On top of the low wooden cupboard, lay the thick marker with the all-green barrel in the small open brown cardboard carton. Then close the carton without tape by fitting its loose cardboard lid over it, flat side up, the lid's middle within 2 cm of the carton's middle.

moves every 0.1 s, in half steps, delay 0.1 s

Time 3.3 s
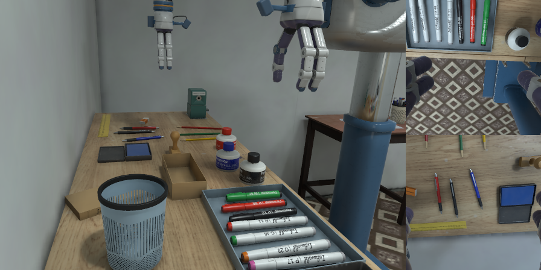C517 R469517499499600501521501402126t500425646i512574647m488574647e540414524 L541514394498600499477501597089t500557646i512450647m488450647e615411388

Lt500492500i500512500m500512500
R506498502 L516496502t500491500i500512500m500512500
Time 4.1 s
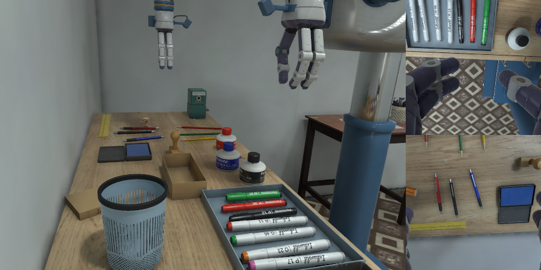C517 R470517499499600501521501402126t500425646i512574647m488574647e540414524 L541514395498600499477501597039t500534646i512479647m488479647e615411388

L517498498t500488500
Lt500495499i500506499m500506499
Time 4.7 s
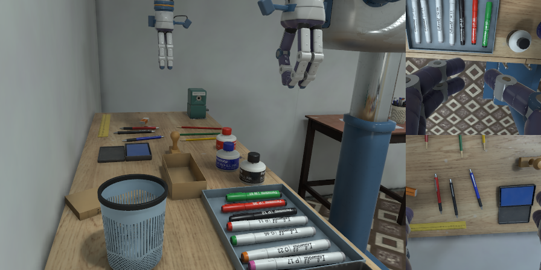C517 R470517499499600501521501402126t500425646i512574647m488574647e540414524 L540514394497600497476502597018t500518645i512484646m488484646e615411388

L491498483486494514500
L484494482485492519500
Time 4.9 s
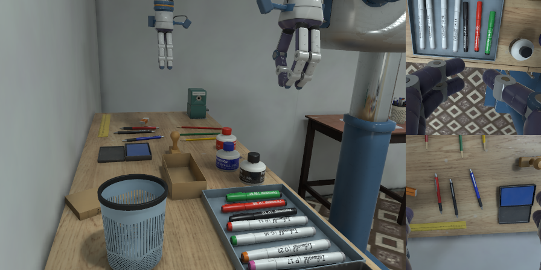C517 R469517499499600501521501402126t500425646i512574647m488574647e540414524 L538514392492599492474506596020t500519645i512482646m488482646e615411388

L477494487486492524500t500501500
L469490494488494528500
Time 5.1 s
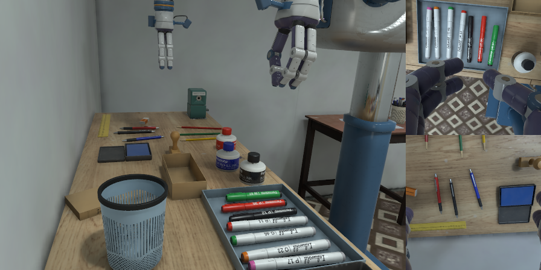C517 R470517499499600501521501402126t500425646i512574647m488574647e540414524 L534513390485598486470509595021t500519645i512482646m488482646e615410389

L463486501489496533500
L459484513494498536500
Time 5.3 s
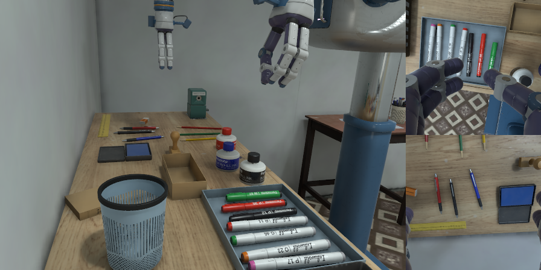C517 R470517499499600501521501402126t500425646i512574647m488574647e540414524 L529512390475595482468510594021t500520645i512481646m488481646e614409389

L456482526502502540500
L453478540509506540500
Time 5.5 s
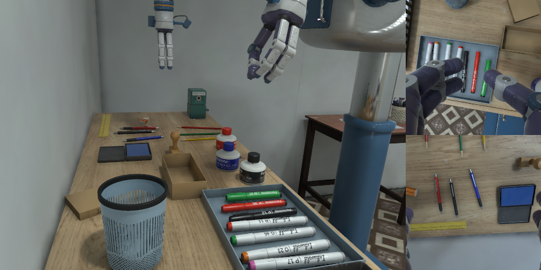C517 R469517499499600501521501402126t500425646i512574647m488574647e540414524 L523511392462590480466507594022t500520645i512481646m488481646e613408390

L457476550514510537500
L463476565521514532500
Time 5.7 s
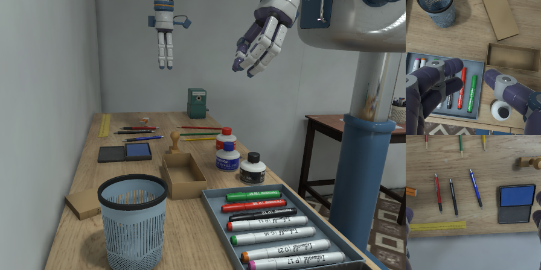C517 R470517499499600501521501402126t500425646i512574647m488574647e540414524 L516508397449585484469499595022t500520645i512481646m488481646e613408391

L476480573526518526500
L482482568528520520500
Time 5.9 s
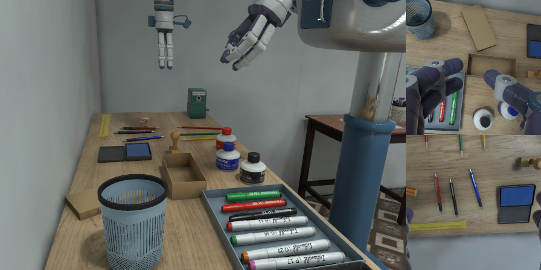C517 R470517499499600501521501402126t500425646i512574647m488574647e540414524 L512506405440580493474489596022t500520645i512481646m488481646e611406393

L486488556527520514500
L496496543525520504500
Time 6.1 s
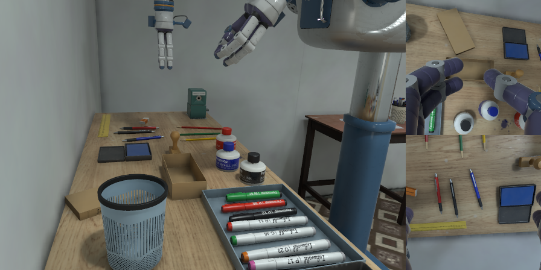C517 R470517499499600501521501402126t500425646i512574647m488574647e540414524 L509504413435576505482478596022t500520645i512481646m488481646e610405394

L511506537522520495500
L524498531529526482500
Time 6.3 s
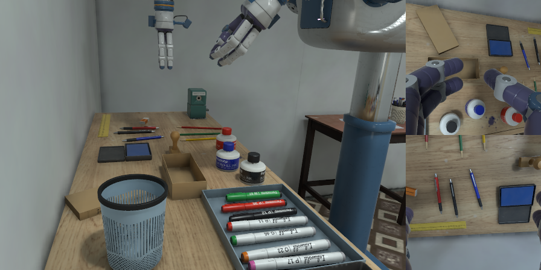C517 R470517499499600501521501402126t500425646i512574647m488574647e540414524 L508505418436575516489470595022t500520645i512481646m488481646e607404395

L548512513522524466500
L578536483503518448500
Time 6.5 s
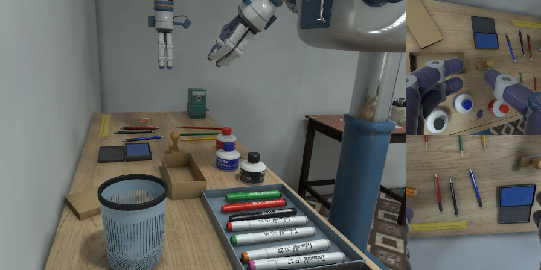C517 R469517499499600501521501402126t500425646i512574647m488574647e540414524 L508506423442576529495462592022t500520645i512481646m488481646e604404396

L581542465490508451500
L573534463488502457500
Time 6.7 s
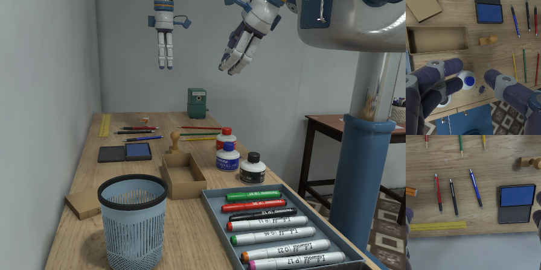C517 R469517499499600501521501402126t500425646i512574647m488574647e540414524 L515511421459586530494464593022t500520645i512481646m488481646e602404397

L565526460485498460500
L561522452480496464500
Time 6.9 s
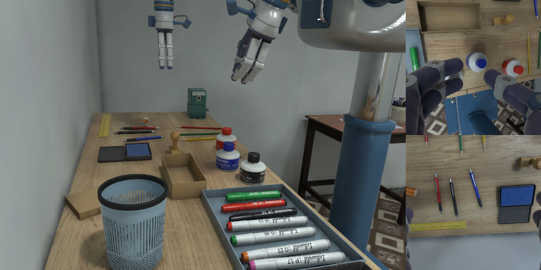C517 R470517499499600501521501402126t500425646i512574647m488574647e540414524 L521515418472592527489469595022t500520645i512481646m488481646e601404398

L555518450478494467500
L548512449477492471500
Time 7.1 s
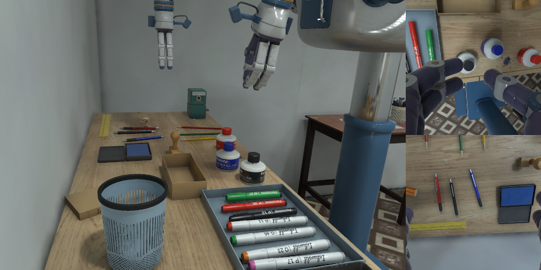C517 R469517499499600501521501402126t500425646i512574647m488574647e540414524 L526518413483597520485478596022t500520645i512481646m488481646e599404398

L541506451477492477500
L536504455479494481500
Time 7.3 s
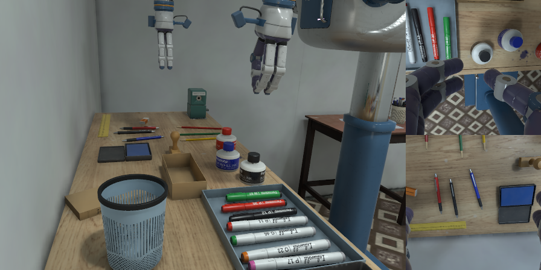C517 R470517499499600501521501402126t500425646i512574647m488574647e540414524 L530519408492599511480487597022t500520645i512481646m488481646e598403399

L529500464484494485500
L521498473487494490500
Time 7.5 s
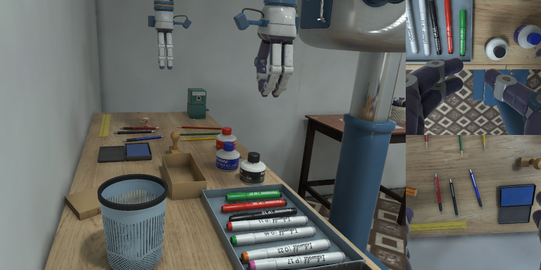C517 R470517499499600501521501402126t500425646i512574647m488574647e540414524 L532520403498600505478495597022t500520645i512481646m488481646e597403400

L516498482
hold
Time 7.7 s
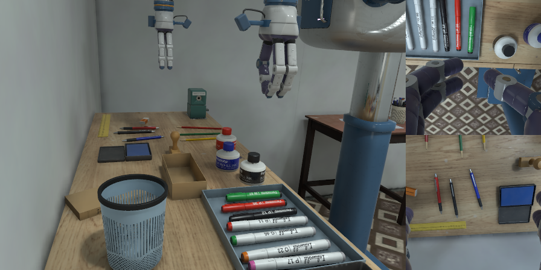C517 R470517499499600501521501402126t500425646i512574647m488574647e540414524 L533520401500600501476499597022t500520645i512481646m488481646e596403400

L512498497498500499500
hold
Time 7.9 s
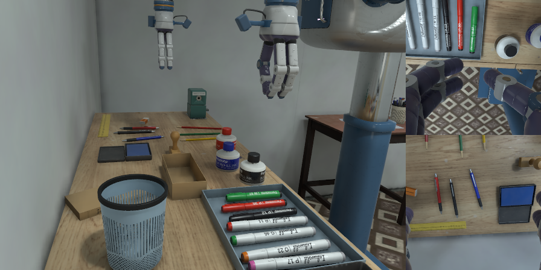C517 R470517499499600501521501402126t500425646i512574647m488574647e540414524 L533520400500600501476500597022t500520645i512481646m488481646e596403400

hold
hold
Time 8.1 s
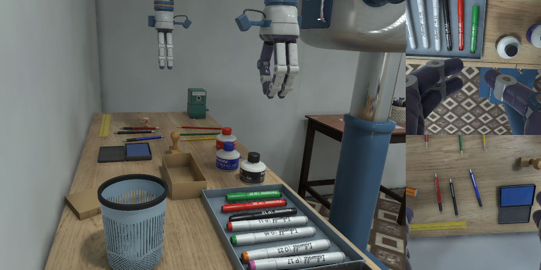C517 R470517499499600501521501402126t500425646i512574647m488574647e540414524 L533520401501600500476500597022t500520645i512481646m488481646e596403401

R506504499e465550508 L511506496e454514520
R507516498e465562508 L511518496e454528520
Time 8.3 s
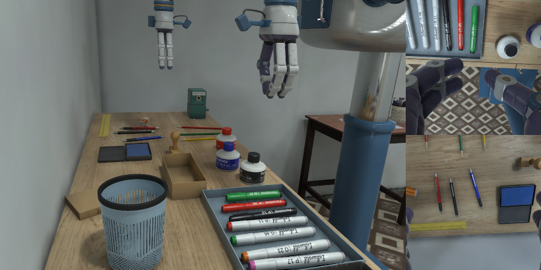C517 R469517499499600501521501402126t500425646i512574647m488574647e540414524 L533520401501600500477500597022t500520645i512481646m488481646e596403401

R507530498e467576507 L510530497e454540520
R506542499e465586505 L510540497e454548520
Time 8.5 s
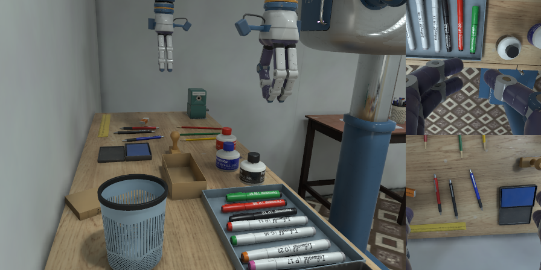C517 R470519499499600501521501402126t500425646i512574647m488574647e540416524 L533523401501600500476500597022t500520645i512481646m488481646e595405400

R506552499e462592506 L511552499e449556519
R506550499e464590507 L511550499e451556517
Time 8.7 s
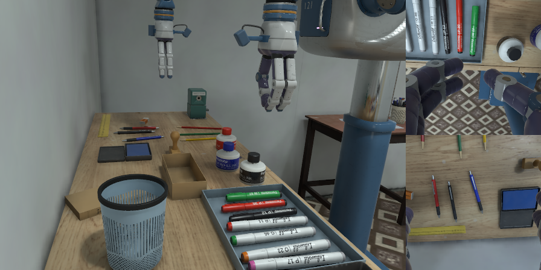C517 R470525499499600501521501402126t500425646i512574647m488574647e540421524 L533527401501600500476500597022t500520645i512481646m488481646e595409401

R506548499e465588505 L511548499e452556518
R507542501e467586507 L511544496e455554518
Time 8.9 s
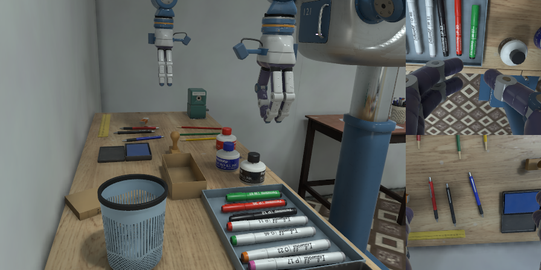C517 R469530499499600501521501402126t500425646i512574647m488574647e539426524 L533533401501600500477500597022t500520645i512481646m488481646e594414401

R507538501e467584507 L511540496e455550518
R507536498e469582506 L511538499e458548518
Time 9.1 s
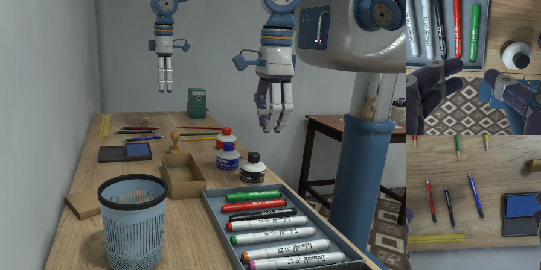C517 R469535499499600501521501402126t500425646i512574647m488574647e539431524 L533538400501600500476500597022t500520645i512481646m488481646e594419401

R507538498e468584505 L511538499e457550519
R506538499e469582506 L510538497e458550518
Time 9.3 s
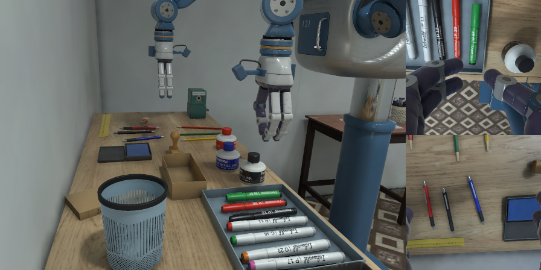C517 R470539499499600501521501402126t500425646i512574647m488574647e539435524 L533542401501600500476500597022t500520645i512481646m488481646e594423401

R506542499e467584507 L510542497e455552518
R506540499e468584508 L510542497e456552516
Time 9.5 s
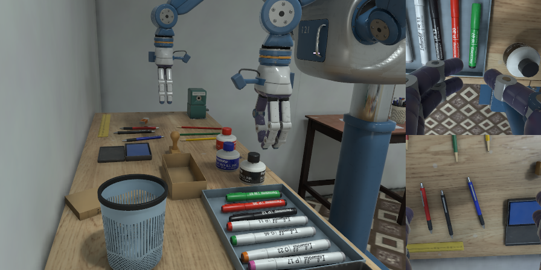C517 R469544499499600501521501402126t500425646i512574647m488574647e539439524 L533547400501600500476500597022t500520645i512481646m488481646e594428401

R506540499e469584506 L510540497e458550518
R506540499e469582506 L511538499e458550518
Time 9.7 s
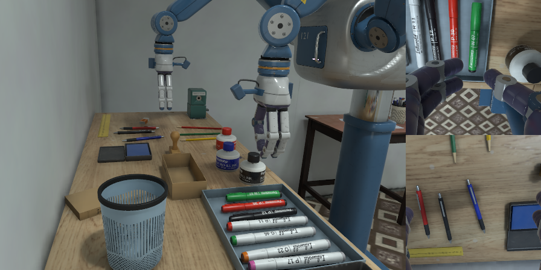C517 R469548499499600501521501402126t500425646i512574647m488574647e539444524 L533551400501600500476500597022t500520645i512481646m488481646e594432401

R507538501e469580506 L511538499e458548518
R507532501e471578508 L508534499e461546517
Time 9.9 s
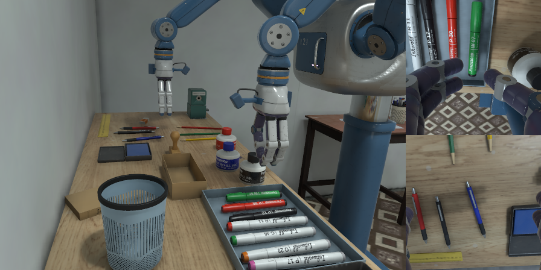C517 R469553499499600501521501402126t500425646i512574647m488574647e539449524 L533556401501600500476500597022t500520645i512481646m488481646e594437401

R506522499e474570507 L508522499e465540518
hold
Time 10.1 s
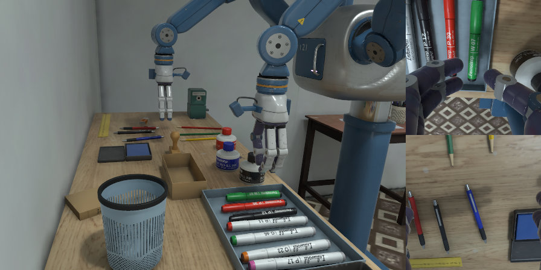C517 R470556499499600501521501402126t500425646i512574647m488574647e539453524 L533559401501600500476500597022t500520645i512481646m488481646e594441401

L511500499
hold
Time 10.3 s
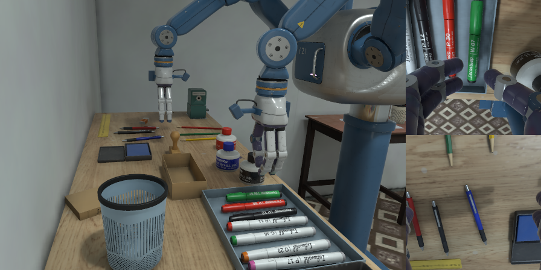C517 R469557499499600501521501402126t500425646i512574647m488574647e539455524 L533560401501600500476500597022t500520645i512481646m488481646e595443401

hold
hold
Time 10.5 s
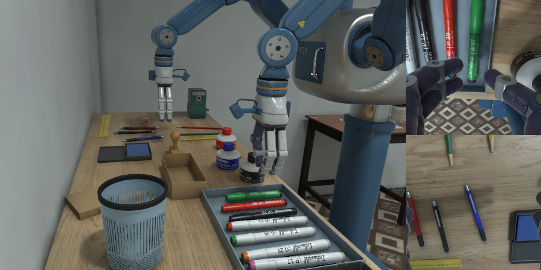C517 R469557499499600501521501402126t500425646i512574647m488574647e539455524 L533560401501600500476500597022t500520645i512481646m488481646e595443401

L515522497500502500500
L520546498500504500500
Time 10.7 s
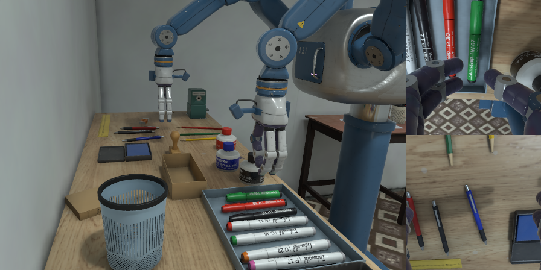C517 R469557499499600501521501402126t500425646i512574647m488574647e539455524 L533560401501600500477500597022t500520645i512481646m488481646e595443401

L520558498
L515554497
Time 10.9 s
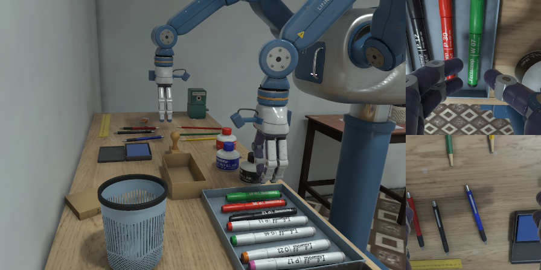C517 R470557499499600501521501402126t500425646i512574647m488574647e539455524 L535566401501600500478500598022t500520645i512481646m488481646e593445400

L512538497
L512524497
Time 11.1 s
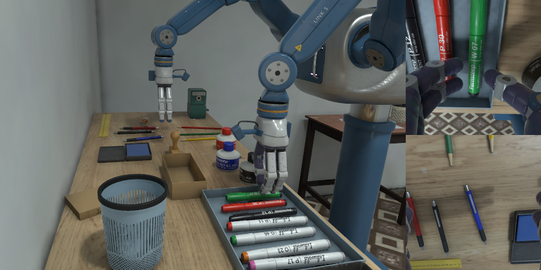C517 R469557499499600501521501402126t500425646i512574647m488574647e539455524 L535571400501600500478500598022t500520645i512481646m488481646e590448399

L511514496
L512512497
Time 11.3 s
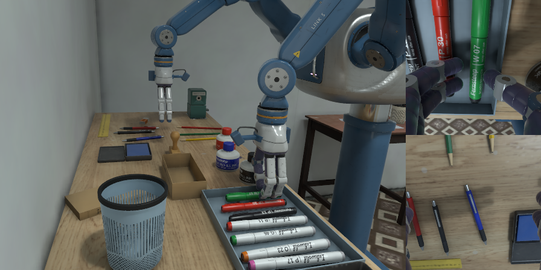C517 R469557499499600501521501402126t500425646i512574647m488574647e539455524 L535574400501600500478500598021t500519645i512481646m488481646e588449398

L511510496
L511508496t500501501
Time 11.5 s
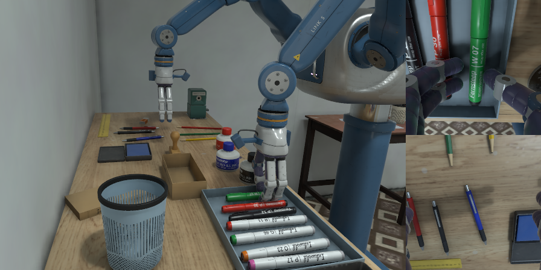C517 R470557499499600501521501402126t500425646i512574647m488574647e539455524 L535575400500600500478500598021t500519645i512481646m488481646e588450398

L511504496
hold
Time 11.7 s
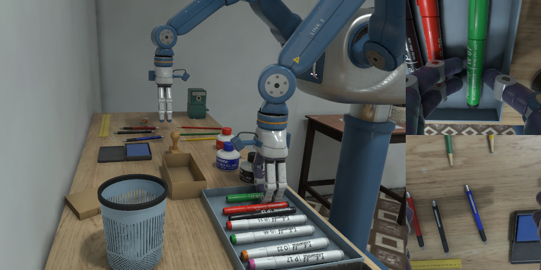C517 R469557499499600501521501402126t500425646i512574647m488574647e539455524 L535576400501600500478500598021t500519645i512481646m488481646e587451398

hold
hold
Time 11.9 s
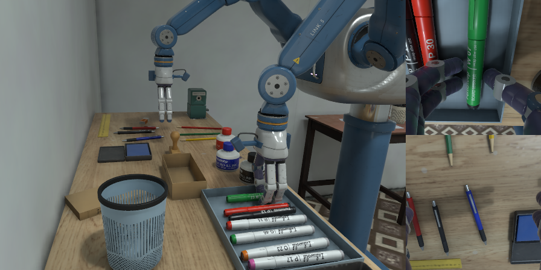C517 R469557499499600501521501402126t500425646i512574647m488574647e539455524 L535576399500600500478500598021t500519646i512481646m488481646e587451398

Lt500501500
hold
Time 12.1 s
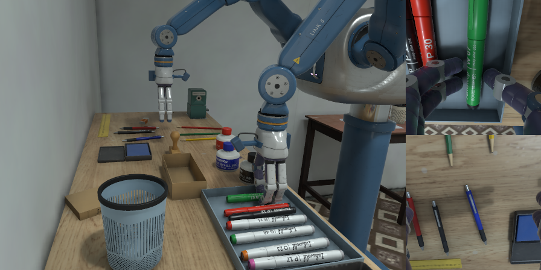C517 R469557499499600501521501402126t500425646i512574647m488574647e539455524 L535576399500600500478500598021t500519646i512481646m488481646e587451398

hold
hold
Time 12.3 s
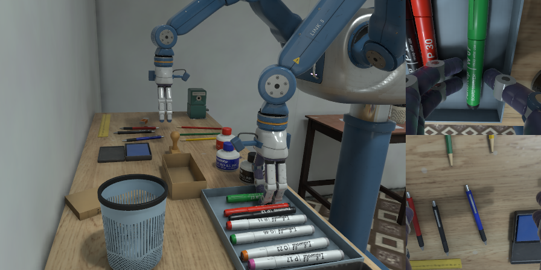C517 R469557499499600501521501402126t500425646i512574647m488574647e539455524 L535576399500600500478500598021t500519646i512481646m488481646e587451398

Lt500495500i500505500m500505500
hold
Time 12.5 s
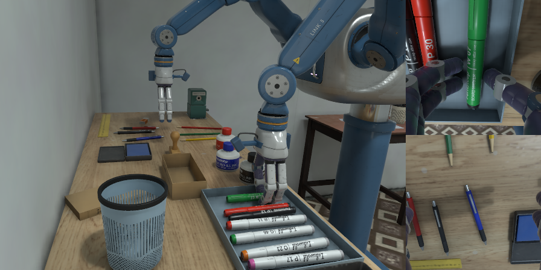C517 R469557499499600501521501402126t500425646i512574647m488574647e539455524 L535576399500600500478500598021t500519646i512481646m488481646e587451398

Lt500495500i500505500m500505500
Lt500499500i500502500m500505500
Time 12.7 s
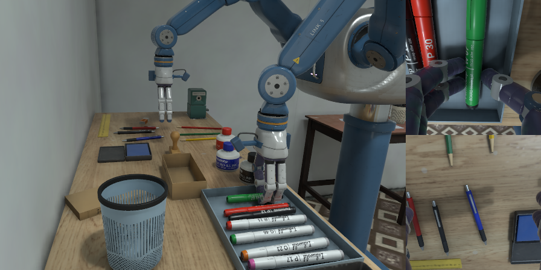C517 R469557499499600501521501402126t500425646i512574647m488574647e539455524 L535576400500600500478500598015t500516646i512485647m488485647e587451398

Lt500495498i500503499m500503499
Lt500489495i500507497m500507497
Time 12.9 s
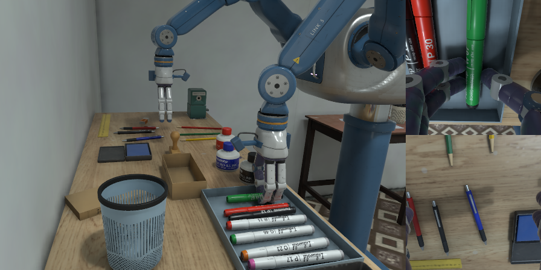C517 R469557499499600501521501402126t500425646i512574647m488574647e539455524 L535576400500600500478500598014t500516646i512485647m488486647e587451398

Lt500484492i500511495m500510495
Lt500485493
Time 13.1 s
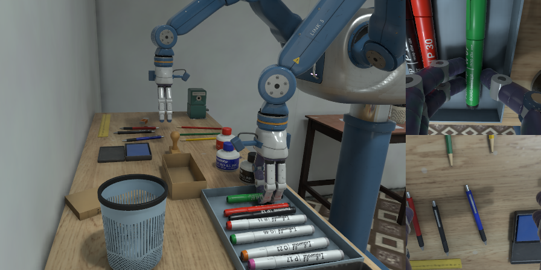C517 R469557499499600501521501402126t500425646i512574647m488574647e539455524 L535576400500600500478500598012t500515645i512486646m488486647e587451398

L510486500500502500500i500511496m500511496
L504450501498506499500
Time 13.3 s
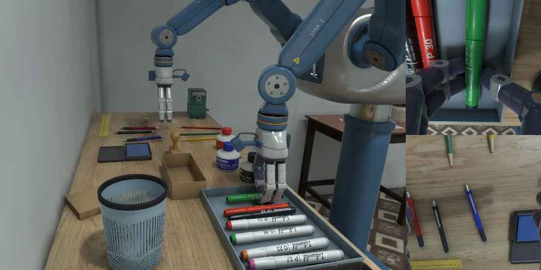C517 R469557499499600501521501402126t500425646i512574647m488574647e539455524 L535576400500600500479500598012t500514645i512486646m488486646e587451398

L495422503498514499500t500486494
L483430509500526497500
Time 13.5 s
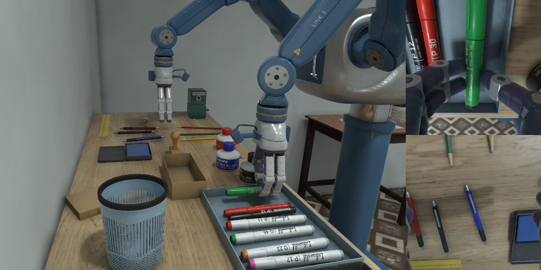C517 R469557499499600501521501402126t500425646i512574647m488574647e539455524 L534570400500600500482500598012t500514645i512486646m488486646e589449399

L472452513498534496500
L466466514498536496500
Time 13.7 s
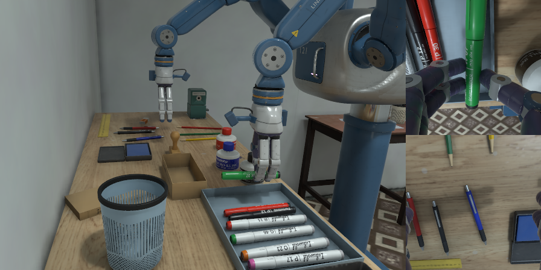C517 R470557499499600501521501402126t500425646i512574647m488574647e539455524 L531563401501600499492501600012t500514645i512486646m488486646e590444403

L464472513498538496500
L467476512498538499500
